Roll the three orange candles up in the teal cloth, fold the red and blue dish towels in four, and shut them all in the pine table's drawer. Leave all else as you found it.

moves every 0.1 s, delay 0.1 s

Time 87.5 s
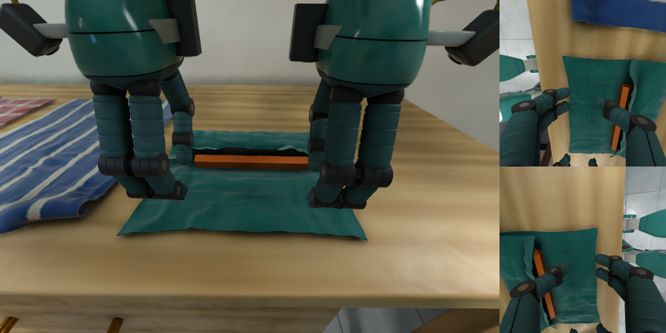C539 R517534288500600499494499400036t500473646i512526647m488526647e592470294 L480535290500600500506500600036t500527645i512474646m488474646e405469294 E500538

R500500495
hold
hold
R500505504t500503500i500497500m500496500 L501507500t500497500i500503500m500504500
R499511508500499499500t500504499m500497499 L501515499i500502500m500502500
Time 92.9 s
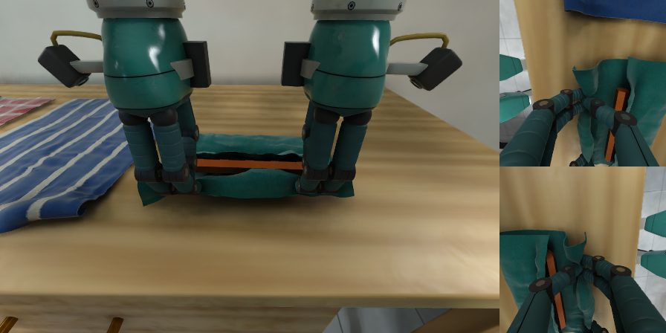C539 R517539296500600496494496400000t500492646i512504647m488505647e592474293 L481540294500600495505505600000t500508646i512496647m488496647e406473294 E500538

R502492532494500500500 L502491531493500500500
R502495532494500500500 L502494532494500500500
R502497531494500500500 L502497531495500500500
R501500529495500501500 L502500528495500500500
R501502526496500501500 L502502526495500500500
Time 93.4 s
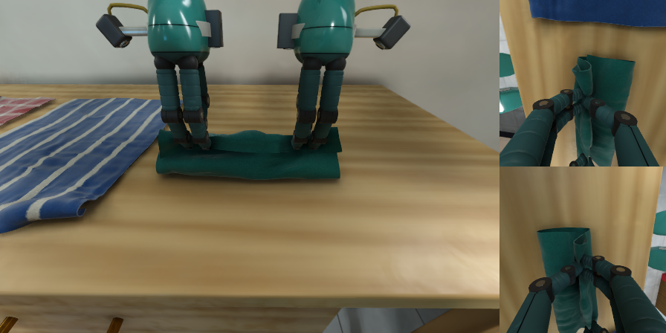C539 R518535313499599484494484401000t500492646i512504647m488505647e589472295 L482537311500599484505516599000t500508646i512496647m488496647e410471296 E500538

R502503524496500500500 L501503524495501501500
R501503523496500500500 L501503522496500501500
R501504521496500500500 L501504521497500500500
R501504519497500500500 L501504520497500500500
R501505518498500500500 L501504518497500500500
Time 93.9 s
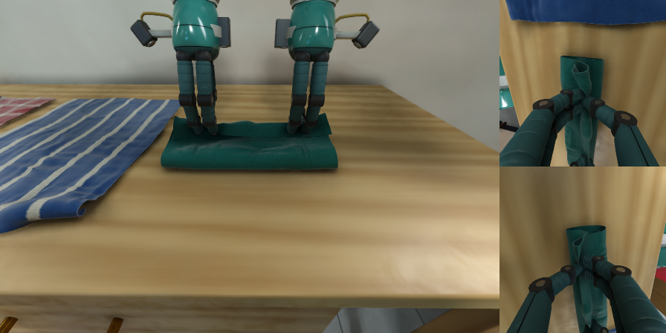C539 R519537325498597476494476403000t500492646i512504647m488505647e583473297 L482538323499597475506525597000t500508646i512496647m488496647e418472298 E500538

R501505517498500500500 L501504516498500500500
R501504515498500500500 L501504515498500500500
R501503513498500500500 L501504514498500500500
R501503510 L501503510
R500502507499500500500 L501502506
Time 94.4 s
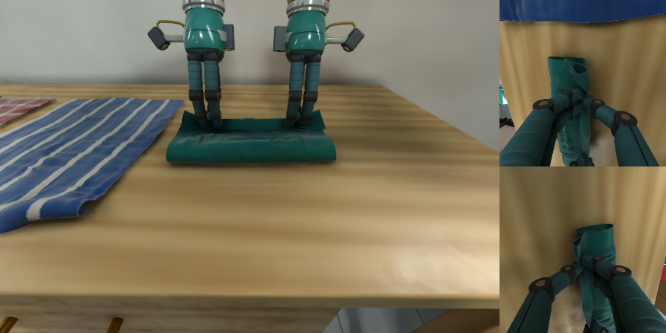C539 R520539333498596472495471404000t500492646i512504647m488505647e575475299 L483540331499596471506529595000t500508646i512496647m488496647e427474300 E500538

L500501503500500500500
R500500501
hold
hold
R500500499502500500500t500513493i500491495m500493496 L500500500501500500500t500489494i500507496m500509495
R500500499503500500500t500500497i500503498m500504498 L500499499503500500500t500501498i500496499m500497499
